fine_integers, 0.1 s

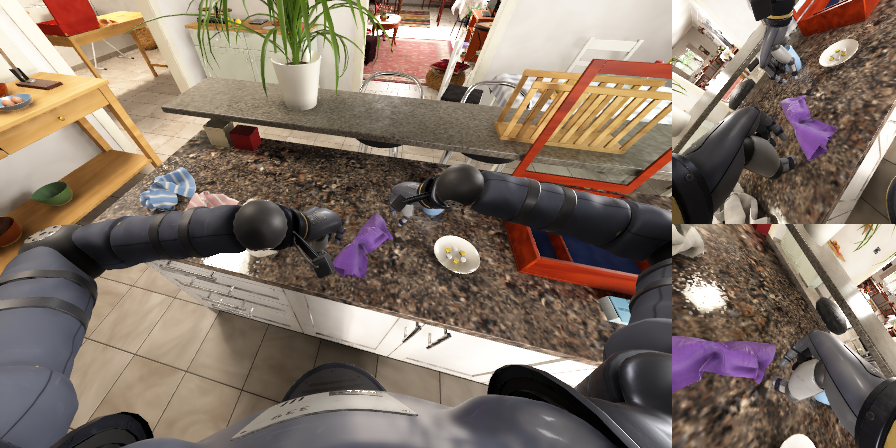R 491 -207 89, 0 0 -100, 97 24 0, 9, tips 15 30 124, 15 63 125, 6 44 74, -10 40 66, -22 39 60. L 402 -22 110, 6 -7 -100, -67 73 -10, 15, tips 15 -25 125, 15 -68 125, 6 -44 74, -10 -40 66, -22 -39 60. Base. Head -6 52. Camera 125 -7 545, 62 -6 -78, -10 -100 0
49096,-20723,8867,19325,24739,-26,850,1504,3006,12424,1536,6337,12492,627,4376,7435,-958,4027,6570,-2150,3916,5957,40202,-2234,11038,-11308,28949,-1434,1520,1493,-2544,12457,1506,-6757,12496,647,-4372,7395,-993,-4004,6589,-2167,-3885,5951,0,0,0,-990,9019

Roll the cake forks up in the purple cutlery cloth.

49142,-20434,8151,19475,24620,-14,1079,1504,2807,12424,1471,6558,12536,622,4377,7463,-962,4052,6663,-2143,3945,5977,39928,-4100,10423,-12685,28377,-1225,1557,1458,-2527,12396,1473,-6813,12482,642,-4373,7387,-1024,-4008,6672,-2114,-3889,6020,-2,0,-2,-986,9019
